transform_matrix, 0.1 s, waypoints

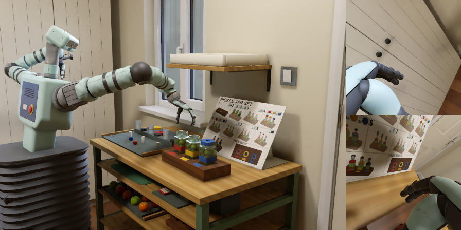R 550 -407 168, 0 -1 -100, 36 -93 1, 70, tips 13 -2 105, 20 81 105, 5 80 106. L 305 468 346, 0 -1 -100, -41 -91 1, 81, tips 13 10 103, 18 -89 104, 3 -90 105. Base. Camera -529 -1642 525, 62 76 -19, 78 -63 -1
right matrix: 0.934 0.357 -0.001 0.550 0.357 -0.934 -0.012 -0.407 -0.005 0.010 -1.000 0.168; gripper: 0.070; thumb: 0.013 -0.002 0.105; index: 0.020 0.081 0.105; middle: 0.005 0.080 0.106
left matrix: 0.911 -0.412 -0.001 0.305 -0.412 -0.911 -0.007 0.468 0.002 0.006 -1.000 0.346; gripper: 0.081; thumb: 0.013 0.010 0.103; index: 0.018 -0.089 0.104; middle: 0.003 -0.090 0.105
base: 0.000 0.000 0.000

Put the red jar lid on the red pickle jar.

right matrix: 0.700 0.714 -0.005 0.579 0.714 -0.700 -0.003 -0.333 -0.006 -0.001 -1.000 0.161; thumb: 0.012 -0.002 0.104; middle: 0.005 0.081 0.106
left matrix: 0.908 -0.420 -0.002 0.305 -0.420 -0.908 -0.002 0.468 -0.001 0.003 -1.000 0.346
